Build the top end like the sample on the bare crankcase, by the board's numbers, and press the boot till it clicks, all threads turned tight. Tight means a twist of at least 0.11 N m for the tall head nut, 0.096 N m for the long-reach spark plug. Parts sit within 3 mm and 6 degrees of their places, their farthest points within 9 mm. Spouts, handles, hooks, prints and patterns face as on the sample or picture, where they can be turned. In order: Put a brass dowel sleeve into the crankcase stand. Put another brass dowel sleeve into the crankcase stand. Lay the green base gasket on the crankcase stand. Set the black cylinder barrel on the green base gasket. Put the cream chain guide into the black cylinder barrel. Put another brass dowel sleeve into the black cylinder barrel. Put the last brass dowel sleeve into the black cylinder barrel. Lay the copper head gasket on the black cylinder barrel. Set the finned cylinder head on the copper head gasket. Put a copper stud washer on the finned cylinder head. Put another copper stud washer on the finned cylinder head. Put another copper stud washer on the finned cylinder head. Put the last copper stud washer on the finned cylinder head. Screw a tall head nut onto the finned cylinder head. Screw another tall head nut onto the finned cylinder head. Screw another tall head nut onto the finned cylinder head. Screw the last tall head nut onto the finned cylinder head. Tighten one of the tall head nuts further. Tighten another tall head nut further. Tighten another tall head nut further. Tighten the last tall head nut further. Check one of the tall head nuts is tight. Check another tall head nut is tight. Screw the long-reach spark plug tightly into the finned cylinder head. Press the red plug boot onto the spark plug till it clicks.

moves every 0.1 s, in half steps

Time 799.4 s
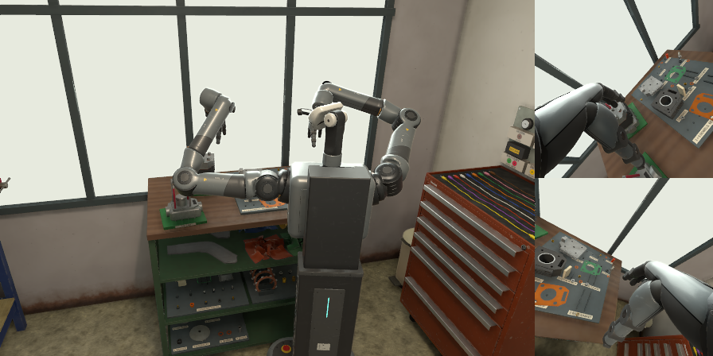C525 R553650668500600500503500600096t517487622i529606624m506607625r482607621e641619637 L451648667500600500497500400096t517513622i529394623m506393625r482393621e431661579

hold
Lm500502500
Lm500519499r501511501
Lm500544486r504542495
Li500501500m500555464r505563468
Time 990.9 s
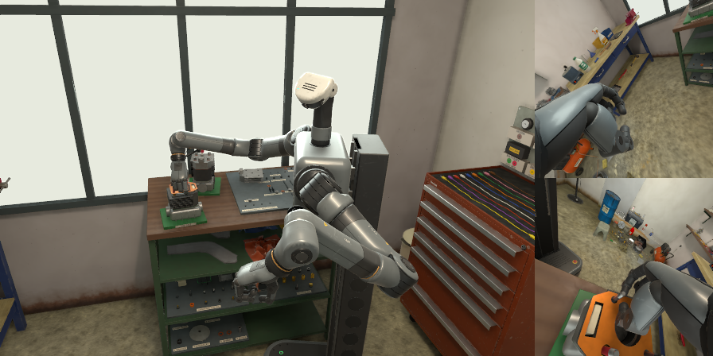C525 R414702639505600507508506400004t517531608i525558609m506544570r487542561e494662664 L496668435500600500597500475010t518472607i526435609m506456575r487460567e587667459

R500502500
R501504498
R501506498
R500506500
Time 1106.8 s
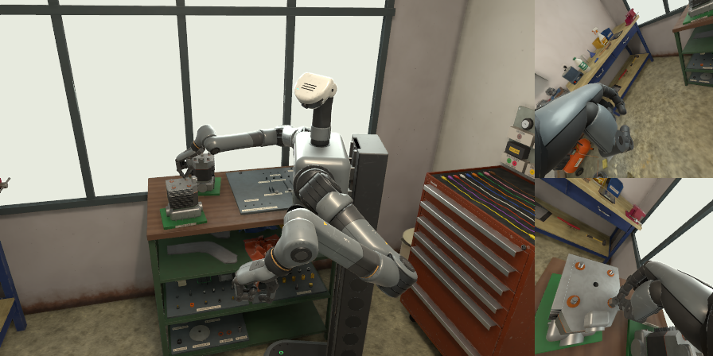C525 R411692661499600501402499517000t516544619i524551622m506545563r486542556e523652684 L496668436500600500597500475010t518472607i526435609m506456575r487460567e586668459

hold
hold
R507500492i498476486
L503500499
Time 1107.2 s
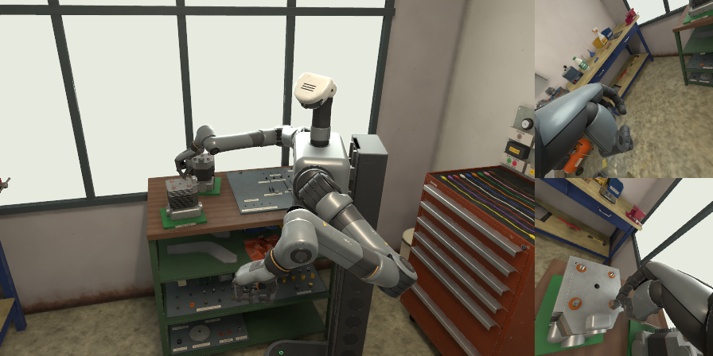C525 R411692660499600501402499517000t514549617i524550623m506545563r486542556e523652684 L496668435500600500597500475010t518472607i526435609m506456575r487460567e587668459

R510500491t504508495i498482490m500500502r500500501
R510500484499498497500t502494501i500498498m500499505r500499505
Rt501480505i501513503m500499510
R509500486t498476505i501517503m500500507r500498507
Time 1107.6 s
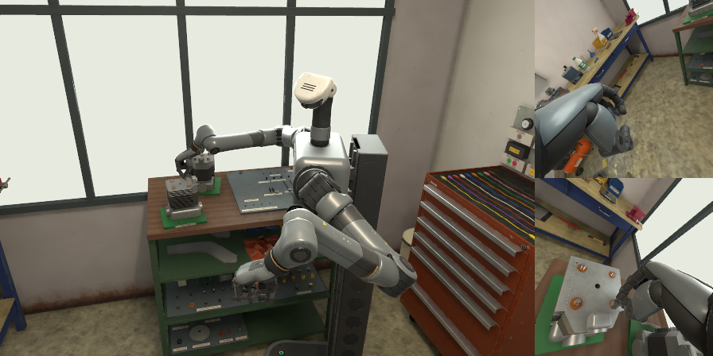C525 R411692660500600500402500517000t514548617i524553623m506544568r487541560e523652684 L496668436500600500597500475010t518472607i526435609m506456575r487460567e586668459

R506502487t499474505i501517503m500500506r500499506
R504508489t502475505i501508501m500500503
Rt505486503i500501500 L499500497
Rt503500501r500500501
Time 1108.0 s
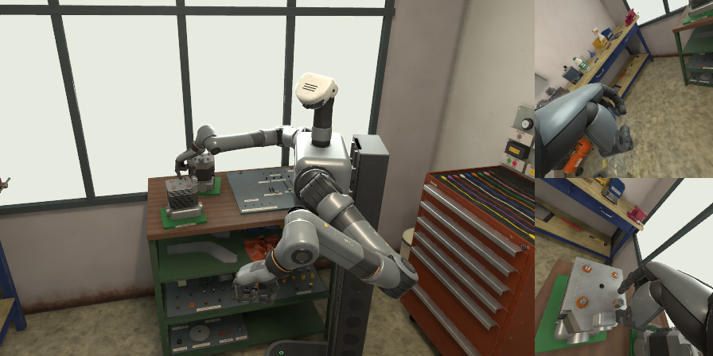C525 R412692658500600500401500517019t514521623i525568626m506544574r487540566e522652684 L496668435500600500597500475010t518472607i526435609m506456575r487460567e586668459

Rt503504501i500498499
Rt503507501
Rt502506501
Rt502505501i500499500
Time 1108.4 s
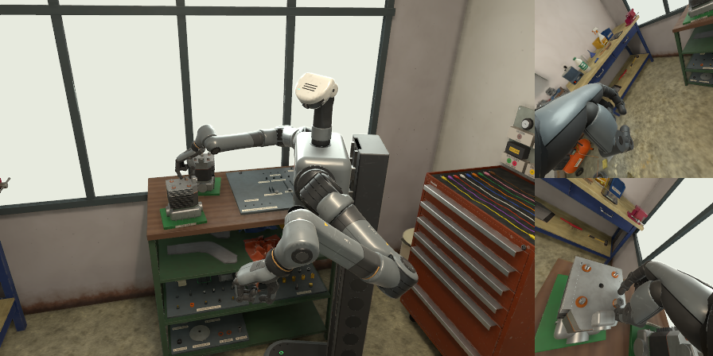C525 R412692658500600500401500516013t516526624i525566625m506544575r487540567e522652684 L496668435500600500597500475010t518472607i526435609m506456575r487460567e586668459

Rt503504501
hold
Rt502502500
hold
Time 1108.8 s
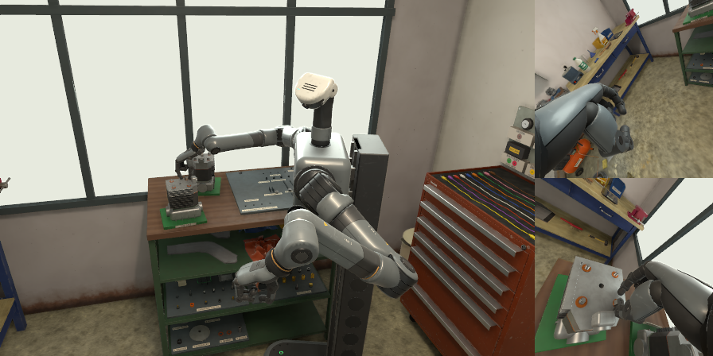C525 R412692658500600500401500516010t518529625i525566625m506544575r487540567e522652684 L496668435500600500597500475010t518472607i526435609m506456575r487460567e586668459

Rt501501499
hold
Rt501502499i500498500
Rt500497499i500502500
hold
Rt500496499
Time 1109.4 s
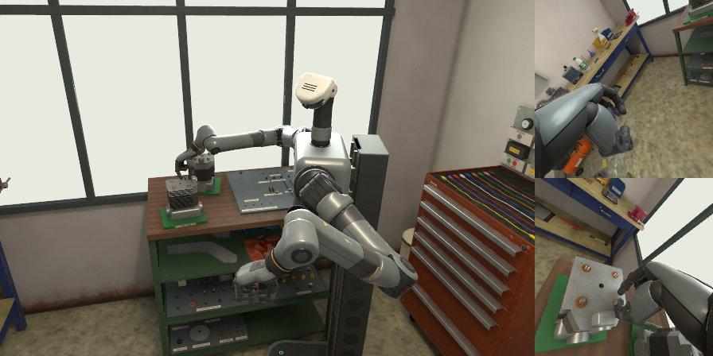C525 R412692658500600500401500516011t517528623i525566625m506544575r487540567e522652684 L496668435500600500597500475010t518472607i526435609m506456575r487460567e586668459

Rt501496500
Rt501496500
hold
hold
Rt501497501
Rt501497501
Rt501497501
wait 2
Rt501499500i500498499
Rt500505499i499493498r500500499
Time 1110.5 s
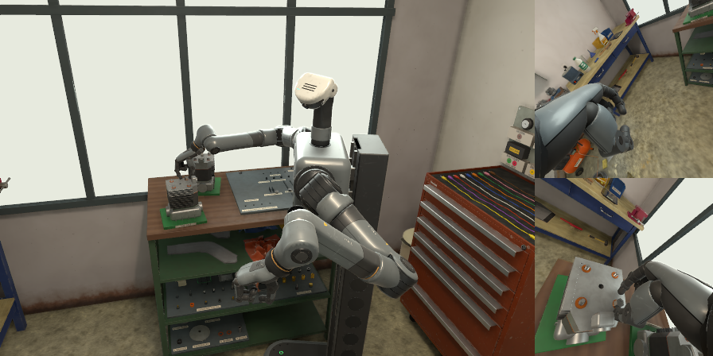C525 R412692658500600500401500516013t517525623i525566625m506544575r487540567e522652684 L496668435500600500597500475010t518472607i526435609m506456575r487460567e586668459

R501502498500486500500t501512498i499487497m500500497r500500497
R501504498500450500500t502518495i499482494
R498502499500418500500t502518495i499484494m500500497r500500497e504470508
R495500502500406500500t500496501i501509502m500500503r500500503 L499500502
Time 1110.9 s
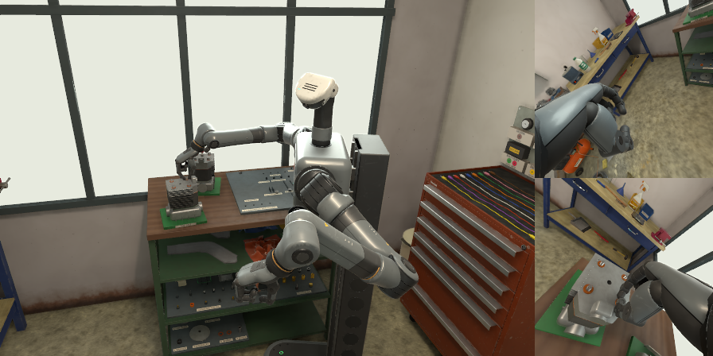C525 R413692657501600500403501474002t518531622i524556622m506544572r487540563e523649685 L497668435500600500597500475010t518472607i526435609m506456575r487460567e586667459

R492500506500404500500i501512503m500500503r500500503
R492502504498398499500t498495501i501513503
R494502498499394497500t499497501i500505501
R500502494499396497500t500500501
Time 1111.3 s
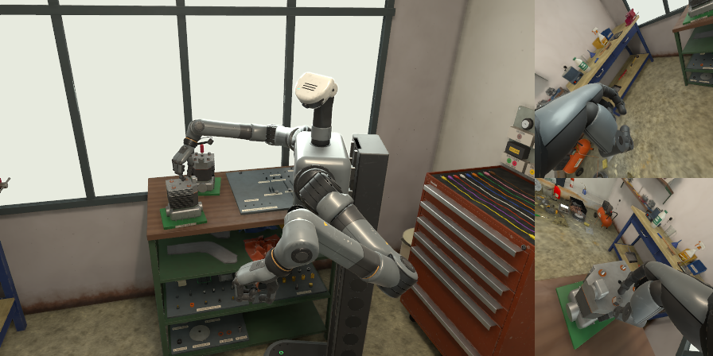C525 R411692658500600500440500420013t516526624i525567625m506544575r487540566e512650681 L496668435500600500597500475010t518472607i526435609m506456575r487460567e586667459

R503502492499404497500t500501500
R501502496500430500500
R500502500500458500500i500500501e459486477
R501502503501480498500
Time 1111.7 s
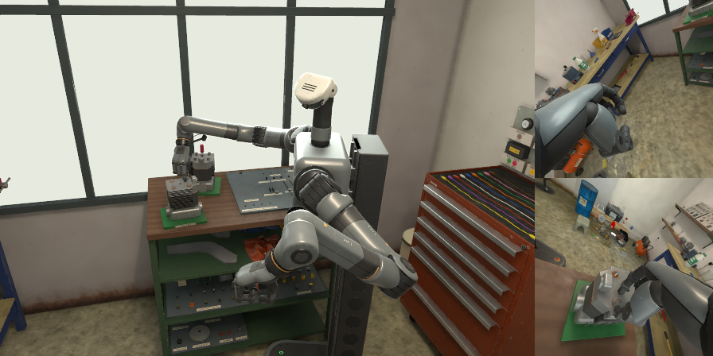C525 R411692656500600499490499400012t517527624i525567625m506544575r487540566e498650673 L496668435500600500597500475010t518472607i526435609m506456575r487460567e586668459

Ri500499500
hold
hold
R500502500502480501500i500499500
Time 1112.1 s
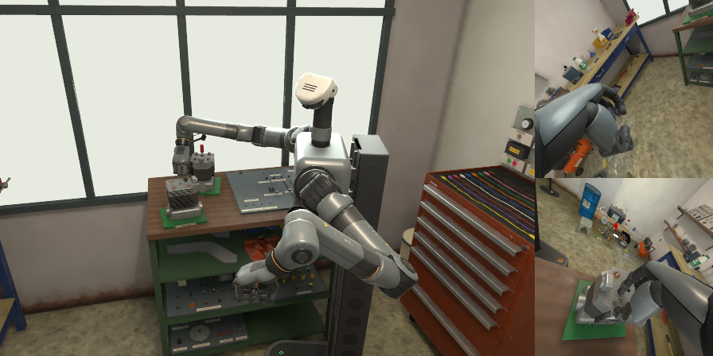C525 R412692656500600500493500400011t517527624i525566625m506544575r487540566e497649672 L496668435500600500597500475010t518472607i526435609m506456575r487460567e586668459

R500502500502462501500i500498500
R499502497502472501500
R500502500
hold
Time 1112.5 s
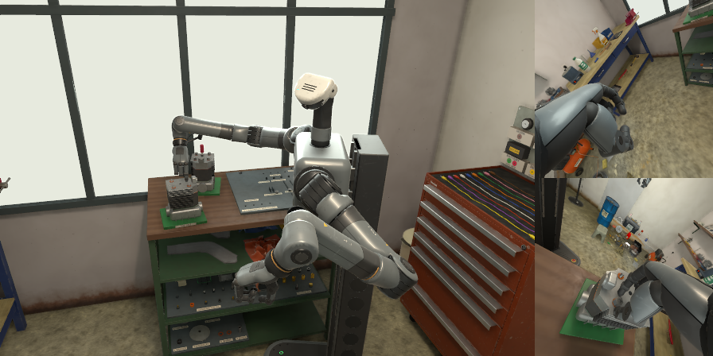C525 R412692656500600500510500400010t517527624i525565625m506544575r487540566e493648669 L496668435500600500597500475010t518472607i526435609m506456575r487460567e586668459

R501502503500500500500
Ri500500499
Rt500503500i499496500
Rt500505500i499495500
